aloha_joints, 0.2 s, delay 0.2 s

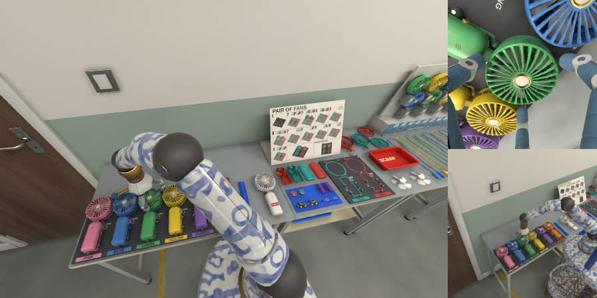R joints -41 45 5 84 -6 51 49, 447 374 54, 1 -1 -100, 100 -1 1, 100, tips 0 -58 146, 50 29 146, -51 29 147. Torso joints 504. Base. Camera 19 135 730, 68 -14 -72, -20 -98 0
[-0.716, 0.778, 0.090, 1.469, -0.100, 0.896, 0.856, 0.71, 0.000, -0.058, 0.146, 0.050, 0.029, 0.146, -0.051, 0.029, 0.147, 0.504, 0.000, 0.000, 0.000]

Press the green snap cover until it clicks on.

[-0.717, 0.788, 0.089, 1.472, -0.101, 0.881, 0.857, 0.68, 0.000, -0.054, 0.146, 0.047, 0.027, 0.146, -0.048, 0.028, 0.147, 0.504, 0.000, 0.000, 0.000]
